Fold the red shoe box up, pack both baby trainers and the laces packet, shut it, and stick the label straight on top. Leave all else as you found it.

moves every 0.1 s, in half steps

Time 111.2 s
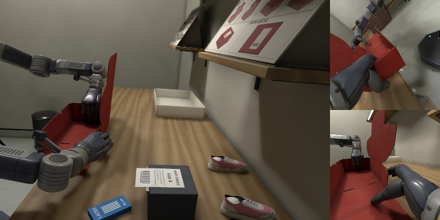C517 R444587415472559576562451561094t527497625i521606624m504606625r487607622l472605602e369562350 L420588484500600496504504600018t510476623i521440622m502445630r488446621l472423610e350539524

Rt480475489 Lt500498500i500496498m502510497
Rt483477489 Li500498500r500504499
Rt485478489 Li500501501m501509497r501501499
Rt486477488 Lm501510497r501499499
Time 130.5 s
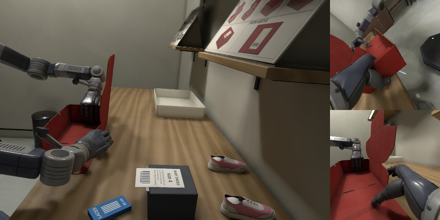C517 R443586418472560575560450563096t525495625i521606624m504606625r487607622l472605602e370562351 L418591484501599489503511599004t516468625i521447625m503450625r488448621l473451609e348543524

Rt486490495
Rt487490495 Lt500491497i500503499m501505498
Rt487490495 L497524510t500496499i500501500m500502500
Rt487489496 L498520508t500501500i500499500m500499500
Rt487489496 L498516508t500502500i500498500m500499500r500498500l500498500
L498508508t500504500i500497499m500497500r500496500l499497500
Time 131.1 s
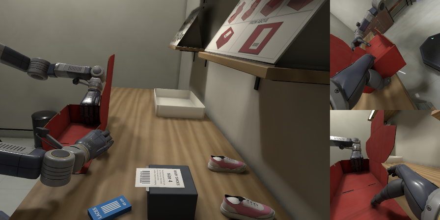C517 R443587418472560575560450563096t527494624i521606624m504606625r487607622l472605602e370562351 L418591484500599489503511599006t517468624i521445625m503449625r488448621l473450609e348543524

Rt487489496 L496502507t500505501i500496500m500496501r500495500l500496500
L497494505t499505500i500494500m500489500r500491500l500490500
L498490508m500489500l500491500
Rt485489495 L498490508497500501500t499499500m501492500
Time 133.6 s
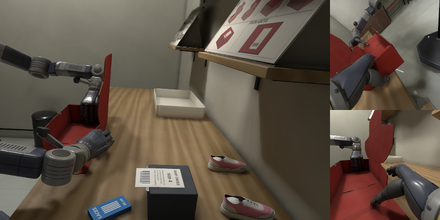C517 R444586418472561574560450563096t527493624i521606624m504606625r487607622l472605602e370562351 L418591487500600494506506600009t515461624i521436626m504438626r487441622l473442609e348541525

Rt486488495 L497504496512504500500t500496500r500500499l500499500
L497508496509504500500t500494498i499508498m500503499r501502499l500499500
Rt485489495 L497512496t502479490i499516495m500507497r501503499
Rt487488495 L496516498t505465479i499524490m500511495r501505498l500502500
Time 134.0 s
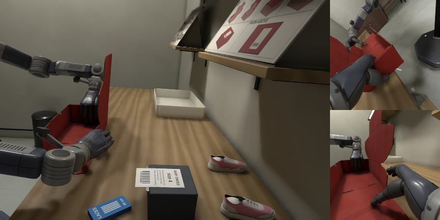C517 R444586418472561575560450563096t526494625i521606624m504606625r487607622l472605602e369562351 L418591486500600498508502600004t516458624i521438626m504440625r488442621l473442609e349540524

Rt485488495 L497516501t506460474i499525489m501511495r500505498
Rt488488495 L497518501i498525489l500502499
Rt486488495
Rt486488495
hold
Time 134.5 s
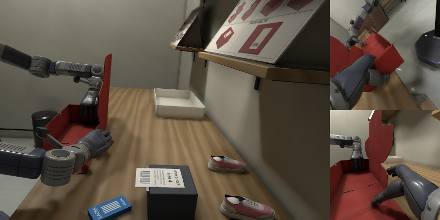C517 R444587418472561575560450563096t526494625i521606624m504606625r487607622l472605602e370562351 L418591486500600498507502600003t517457624i523439625m505441624r487444621l473444608e349540524

Rt485489495
Rt484489495
hold
hold
Rt483490495
hold
hold
Rt484491495
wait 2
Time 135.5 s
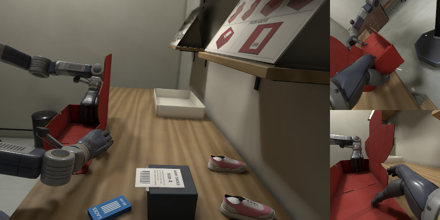C517 R443587418472561575560450563096t525495624i521606624m504606625r487607622l472605602e369562351 L418591486500600498507502600003t517457624i523439625m505441624r487444621l473444608e349540524

Lt503461475r501504499
Rt483490496
hold
Rt482491495
Rt481491495
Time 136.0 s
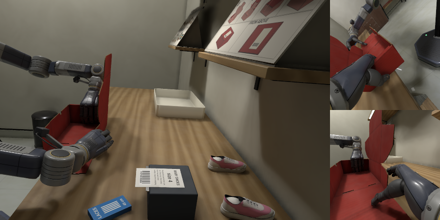C517 R443587418472561575560450563096t525495625i521606624m504606625r487607622l472605602e369562351 L418591486500600498507502600003t517457624i523439625m505441624r488444621l473444608e349540524

Lr500505498
Rt482490495
Rt481491495
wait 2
R502506496t483497497i500495501m500497500r500498500l500498501
R503500495t488507499i500485501m500489500r500489500l500492504
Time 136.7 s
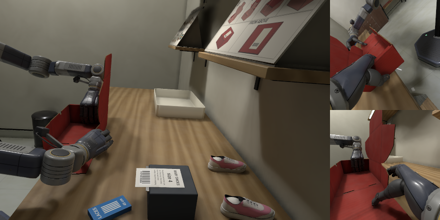C517 R443586418472561574560451563093t523496624i521602625m504604625r488605622l472603603e369563351 L418591486500600498507502600003t517457624i523439625m505441624r487444621l473444608e349540524

R504492493497502496500t491508500i500485501m500488500r500488500l500492504
R505484491495506497500i500488500m500488500r500489500
R497486489489512496500i500505500m500489500r500489500l500494503e476502473 Lt505461474m500510495
R491490488482518495500t499504498m500495500r500495500l501492503e462508465
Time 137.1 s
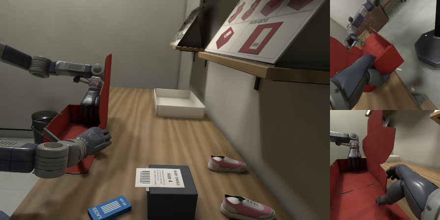C517 R443584416479566572563454562072t515503625i521594626m504588625r488589622l472594607e366563347 L418591486500600498507502600002t517458624i523439625m505441624r487444621l473444608e349541524

R487492486479522493500t500503500m500496500r500495500e453512465
R485496485476526494500t500501500i500499500m499500500l500496501
R483498486478526495500t500504500i500494500m500498500
R477496487479522493500t500502500i500497500m500499500
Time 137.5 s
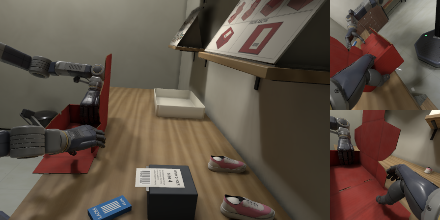C517 R441584412493577563572460557069t515506624i521594625m504587625r488586622l472588609e355566340 L418591486500600498507502600002t517458623i523439625m505441624r487444621l473444608e349541524

R470496497480520491500i500495500
R463496505482518490500i500495500
R459494512485516490500t500503500i500498500m500499500r500498500l500498500
R457494520485516490500t500508500i500498501m500498500e461510497
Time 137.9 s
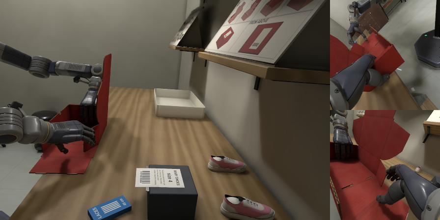C517 R433583412509586551577462551064t515509624i520591625m504585625r488585622l472587609e344569337 L418591486500600498508502600003t517458623i523439625m505441624r487444621l473444608e349541524

R459494528482516490500t500510500i500497501m500497500e469510503
R463494534482514490500t500497500i501495500m500501500r500501500l500502500e477518517
R470496538484514491500i501494499l500501500e485526531
R477496542484516491500l500501500e493530542
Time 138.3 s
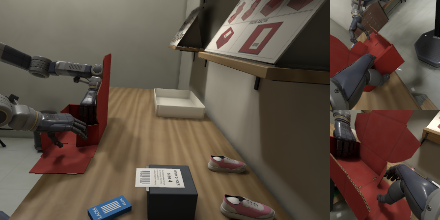C517 R427582418520590540580462546060t515511625i521586625m504585625r488585622l472588609e338573341 L418591486500600498508502600003t517458623i523439625m505441624r487444621l473444608e349540524

R482496545484518491500
R488496546484518491500
R495496545483520493500
R502498547483522493500
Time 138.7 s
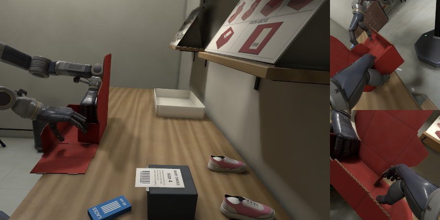C517 R425581429531592524585462538061t515508625i521583625m504586625r488586622l472588609e339579353 L418591486500600498508502600003t517458623i523439625m505441624r487444621l473444608e349540524

R507500545483522493500i501501500
R511500543483524493500i501502500
R516498541485524494500
R518498537485520494500i500503500
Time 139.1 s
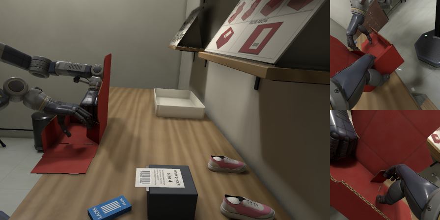C517 R428581437537593507589462527062t515508625i522583625m504586625r488586622l472588609e351579363 L418591486500600498508502600002t517458623i523439625m505441624r487444621l473444608e349540524

R514498528489516494500
R510500519493510496500
R506500510496504498500i500503501
R501498503
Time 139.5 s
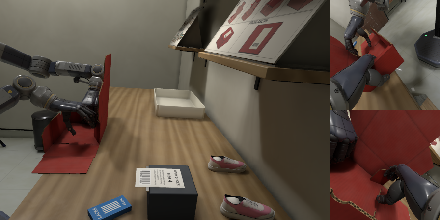C517 R430581441540592500589461523063t515508625i521586625m504586625r488586622l472588609e359576367 L418591486500600498507502600002t517458623i523439625m505441624r487444621l473444608e349541524

R497492494502496501500
R492484486505492503500
R486472476510486503500
R482462467511482504500i500501499e474504465
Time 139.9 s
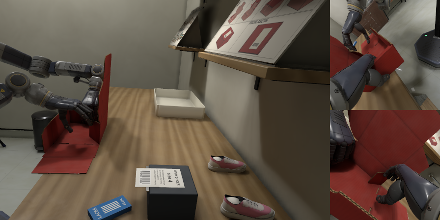C517 R428576437538592508588462528063t515508625i521586626m504586625r488586622l472588609e355577364 L418591486500600498507502600002t517458623i523439625m505441624r487444621l473444608e349541524

R478458461511480504500e474500460
R474458456510480503500
R471460452508482502500i500499500
R470466451507484504500
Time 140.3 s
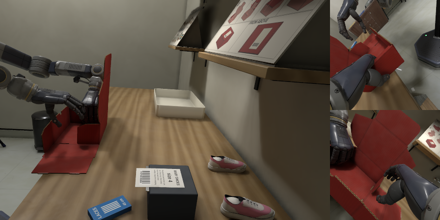C517 R422567427534592520584461537063t515508625i521586625m504586625r488586622l472588609e348578357 L418591486500600498507502600002t517458623i523439625m505441624r487444621l473444608e349541524

R464476457504488505500
R455488466503492504500
R449500476e436520513
R448506483e429522529
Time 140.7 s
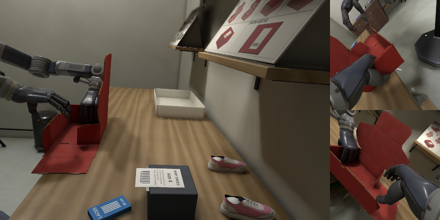C517 R412565420531592524583462541063t515508625i521586625m504586625r488586622l472588609e336581356 L418591486500600498507502600002t517458623i523439625m505441624r487444621l473444608e349540524

R460506489e439520535
R473504494e460514531
R488502498
hold
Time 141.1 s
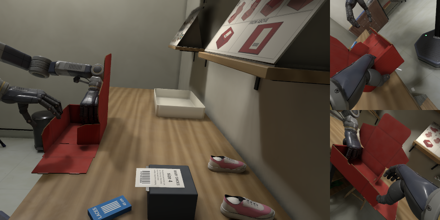C517 R407566419531592523583462541063t515508625i521586625m504586625r488586622l472588609e327584362 L418591486500600498507502600002t517458623i523439625m505441624r487444621l473444608e349540524

R498502499500498500500
hold
R500500500
hold
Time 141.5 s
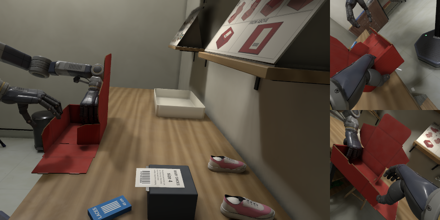C517 R407566419531592524583462541063t515508625i521586625m504586625r488586622l472588609e327584362 L418591486500600498507502600002t517458623i523439625m505441624r487444621l473444608e349540524

R499500502
hold
R503500504
R506502506502502501500
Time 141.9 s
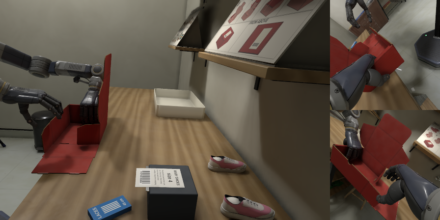C517 R408566420531592524583462541063t515508625i521586625m504586625r488586622l472588609e327584362 L418591486500600498507502600002t517458623i523439625m505441624r487444621l473444608e349540524

R507512508
R510524508501500503500
R515528506
R520528504
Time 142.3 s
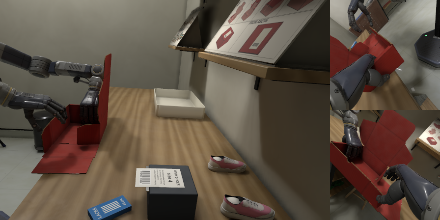C517 R410571421529592524583463541063t515508625i521586625m504586625r488586622l472588609e326584364 L418591486500600498507502600002t517458623i523439625m505441624r487444621l473444608e349540524

R529520505
R538510510
R543502517
R542498523
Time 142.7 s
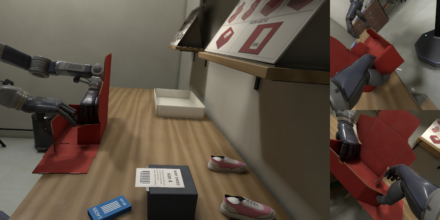C517 R419573424529593524584463541065t515506624i521586625m504586625r488586622l472588609e334582359 L418591486500600498507502600003t518458623i523439625m505441624r487444621l473444608e349540524

R537496532t500502500
R530496537t500503500
R522496544
R512498548t501504500
